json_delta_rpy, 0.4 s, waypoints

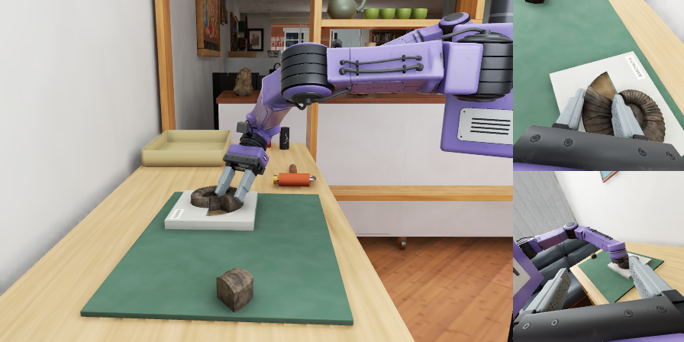R 487 -159 324, 1 100 -7, 98 -2 -18, 94. L 555 288 64, 3 70 -71, 100 -4 0, 45. Camera 25 1075 371, 49 -84 -26, -86 -50 0

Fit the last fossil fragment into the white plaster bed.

{"right": {"position": {"x": -0.1, "y": 0.4, "z": 0.1}}, "left": {"position": {"x": -1.7, "y": -1.1, "z": 4.0}, "rotation": {"roll": -0.1, "pitch": 0.0, "yaw": 0.0}, "grip": 0.64}}
